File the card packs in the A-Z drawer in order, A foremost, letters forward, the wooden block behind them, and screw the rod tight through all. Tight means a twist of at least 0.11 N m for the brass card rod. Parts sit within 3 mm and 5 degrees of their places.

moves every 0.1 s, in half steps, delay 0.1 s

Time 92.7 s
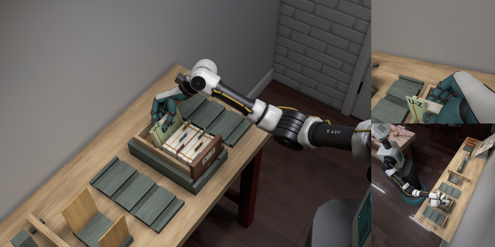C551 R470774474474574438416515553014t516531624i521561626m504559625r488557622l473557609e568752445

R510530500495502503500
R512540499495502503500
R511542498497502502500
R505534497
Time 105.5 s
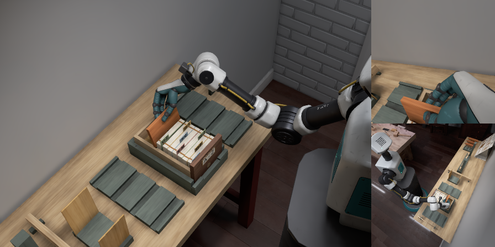C551 R470771480469567433416514553007t516533624i521556625m504554625r487552622l473551609e570768463

hold
R502500499497500502500
R504502499495500503500
R506502501497498502500
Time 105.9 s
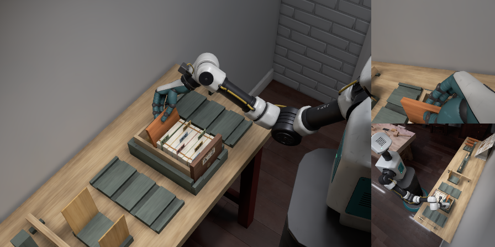C551 R469771480468566432417514554007t516533624i521556626m504554625r487552622l473551609e570768462

R502500499
R499498498498498501500
R501498497501498502500
R507498493506498508500
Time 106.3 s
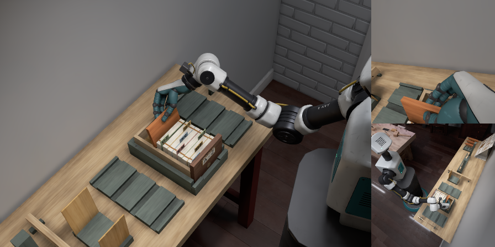C551 R470772481468565431416514553007t516533624i521556626m504554625r487552622l473551609e571768464

R514500488513500515500
R520502484518500522500
R521504481520500525500
R513504484513500518500
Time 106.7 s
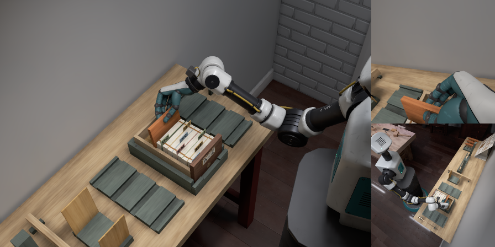C551 R472772479461566436415501553007t516533624i521556626m504554625r487551622l473551609e579773461

R505504489506500508500
hold
hold
R494500495499500496500
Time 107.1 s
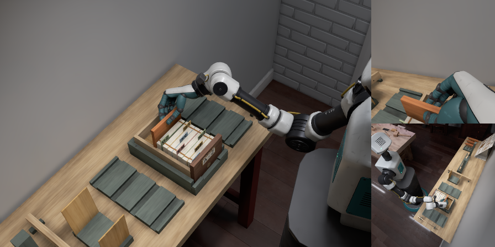C551 R474772479456567439415493553007t516533624i521556625m504554625r487552622l473551609e581775460

R494496495
R495496493501500494500
R497500492
R497502492502500496500
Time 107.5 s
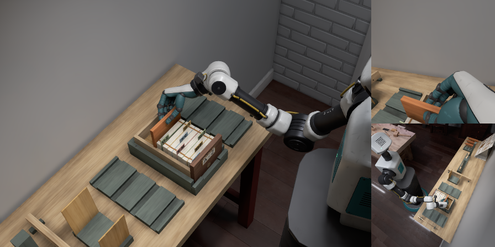C551 R473772479458568439415495553007t516533624i521556625m504554625r487552622l473551609e579774460

R497506492503500498500
R497508492503500498500
R497510492
R498502497502500499500
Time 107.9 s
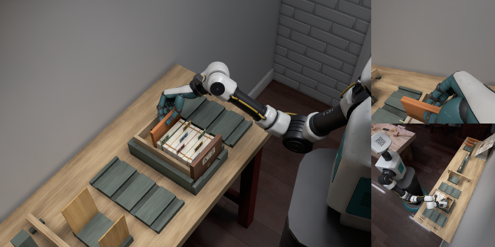C551 R473773478459569441415496553007t516533624i521556626m504554625r487552622l473551609e578774458

hold
hold
Rt499520493m500496498
hold
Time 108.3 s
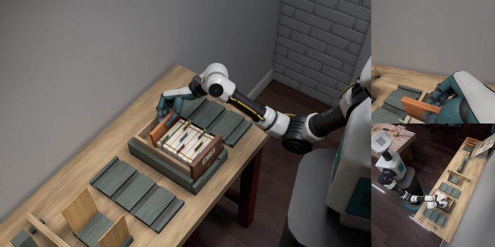C551 R472774478460570441415496553007t516533624i521556626m504554625r487551621l473551609e578774458

R505498497501500504500
R511502495505500514500
R514512495506500515500
R509524496
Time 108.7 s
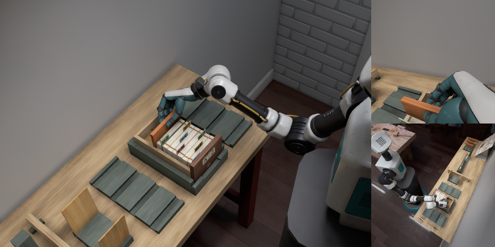C551 R473775478456569442416490553007t516533624i521556626m504554625r487551621l473551609e580775458

R502528496501500504500
R501524497
R501514497
hold
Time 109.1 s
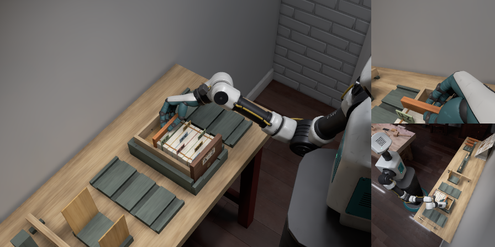C551 R474780477454568442416488553007t516533624i521556626m504554625r487552622l473551609e584777456

hold
Rt499515495i499490496m500497499
Rt499505499i500497499m500499500r500499500
R501500497t500499500i500501500m500501500r500501500l500501500
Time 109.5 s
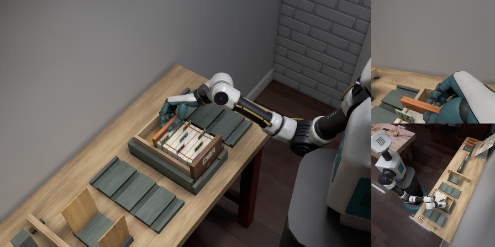C551 R474780477454567443416487553007t516533624i521556626m504554625r487552622l473551609e584777456

Rt500497500i500503500m500503500r500503500l500504500
Rt499495500i500504500m500504500r500504500l500505500
Rt499496500r500504500
Rt499496500m500502500
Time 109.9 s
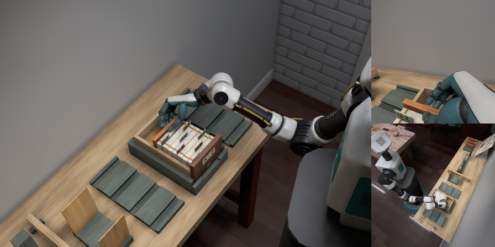C551 R474780478454568443416488553014t517531624i521561626m504558625r487556622l473556609e584777456

Rt498496500
R501496497
R501482497t498496501
R502462499t498496501
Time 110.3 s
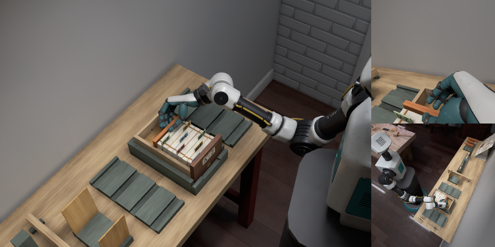C551 R474780477454568442416488553016t517529624i521561626m504559625r487557622l473556609e584777456

R505440504t499500501i500501500m500502500r500505500l500505500
R510432508t500504500m500503500r500506500l500507500
R509450506l500507500
R506476501t500503500
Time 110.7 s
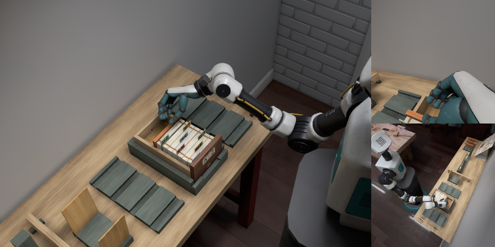C551 R475770479454568443416488553018t515529625i521562626m504561625r487562622l473562609e583776459

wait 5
R501498497
hold
hold
hold
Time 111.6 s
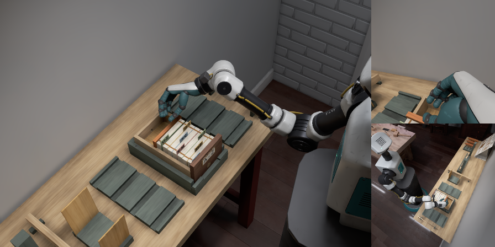C551 R475769479454568443416488553016t515531625i521562626m504562625r487563622l473564609e583775460

Rt500499500i500502500
Rt499490502i499513502m500493494r501495497l500499500
Rt499475502i497528502m501482476r502482484l503488494
Rt500465499i496536498m502481459r502477466l507476479
Rt500468496i495528495m501492462r502486456l507476460
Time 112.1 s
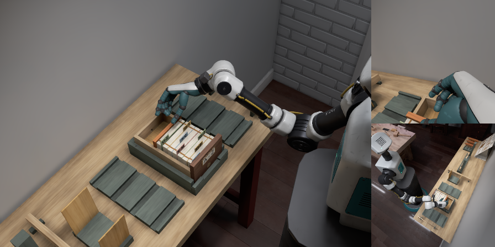C551 R475769479454568443416488553037t514514627i519584629m505547608r489549610l475555605e583775460

Rt501480496m501499478r501497464l503489460
Rm501500492
Rm500500495r500500494l500501493
Rt500499500i500501500m500501497r500500498l500500498
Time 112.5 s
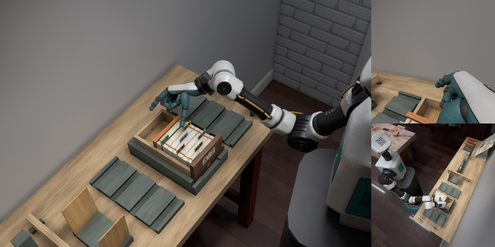C551 R475769479454568443416488553070t515488623i515605623m506543577r490541568l479538562e583775460

hold
Rr500500499
Rl500501499
R508496504503496501500t500515502i500484502
R530496518509486503500t500517500i500482499
R550496534515476507500t500514497i500485495
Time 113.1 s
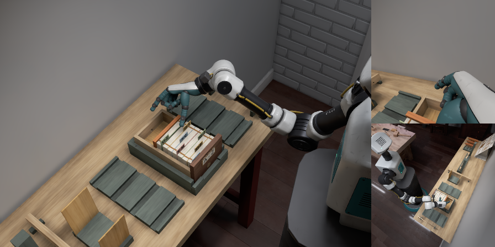C551 R476769480455568442415487551059t515496625i515596625m506544575r490540566l479539560e583775461

R567496544518470509500t500509492i501487483
R572494548521468510500t501511484i501489485
R575494548523466508500t501510486i501490490
R573496547523466508500t500511490i501490497
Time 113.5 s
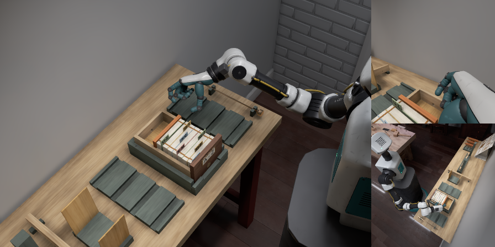C551 R489769489462573444408476531032t517513612i516577609m506544575r490540566l479539560e597770478

R573498547520466508500t500510497i501488500
R572502545520466508500t501512499i501490500
R571506543521464510500i501495500
R569516540521464510500t501506500i501497500
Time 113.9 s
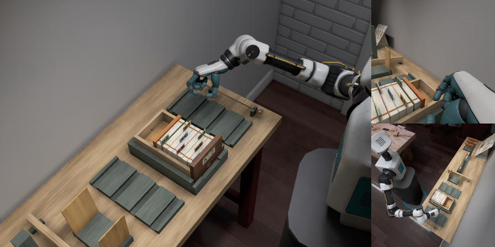C551 R504770499471580447405468505013t517526607i518564608m506544574r490540566l479539560e613757495

R568522538521466510500t500502500i500499500
R567530534520466508500t499497499i500495498m500500499r500500499l500500499
R568536531521466510500t500501500i500499500m500500499r500499500
R568544528521464510500t500502499i500497499r500500499
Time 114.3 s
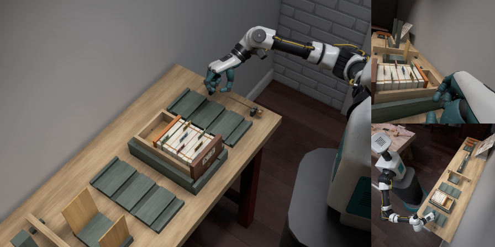C551 R517775507477585453410463478009t517528606i518561607m506544574r490540566l479539559e621745503

R568548528523464508500t501501500i500502500m500500501r500500501
R567550527523464508500t500501500i500501500l500500501
R565548528523466508500
R565548528523466508500
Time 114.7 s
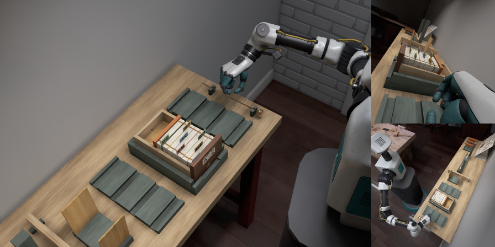C551 R531785513481590461420463452007t518531606i518562607m506543574r490540566l478539560e624742504

R565548528523466508500
R563548524520466508500
R554540521517472507500
R539528514513480505500
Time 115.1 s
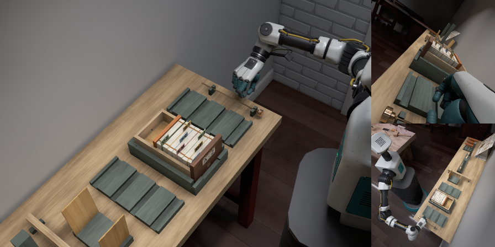C551 R544795520483594470436467431007t517531606i518562607m506543574r490540567l478539560e625741504

R522512507508488502500
hold
hold
hold
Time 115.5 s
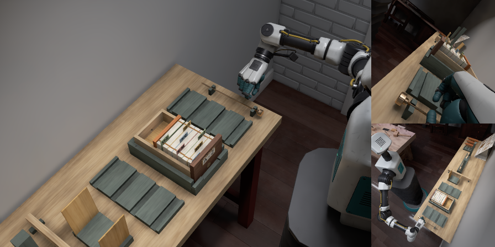C551 R547798521483595474442469425007t517531606i518562607m506543574r490540567l478539560e625742504

hold
R495524489500502500500
R490550482
R488562479
R489550484
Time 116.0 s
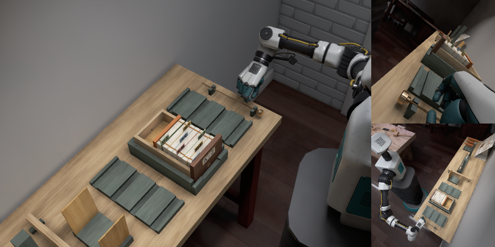C551 R547803520483595473441469426007t517531606i518562607m506543574r490540567l478539560e624746502

R493528490
R498510494
hold
hold
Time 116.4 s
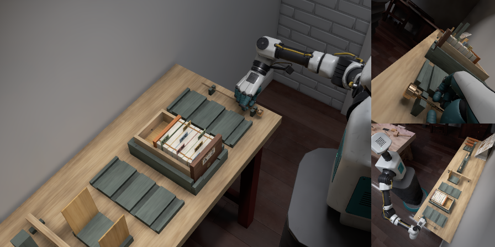C551 R545810518483595474441469426007t517531606i518562607m506543574r490540567l478539560e620751499

hold
Rt500505500i500496500
hold
Ri500495500
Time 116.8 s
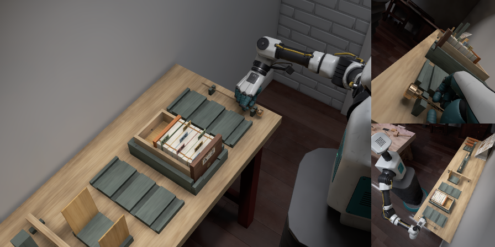C551 R545810518483595474441469425003t517534606i518560608m506543574r490540567l478539560e621751499

Rt500502500i500495500
Ri500495500
Rt500497500i501495500
Rt500498499i500499499r500500499
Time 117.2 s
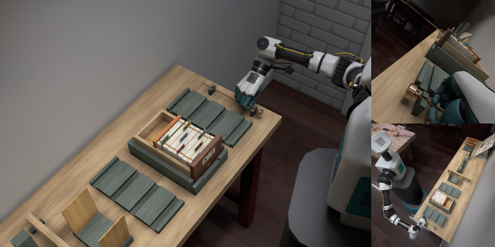C551 R545810518483595474441469425000t517536606i519555608m506543574r490540567l478539560e621751499

Rt501502498i501497498m500500498r500500498l501500498
Rt501507497i501494496m500500497r500500497l501500497
Rt501508496i501493495m500500497r500500497
Rt501508497i502492496m500500497r500500497l501500497
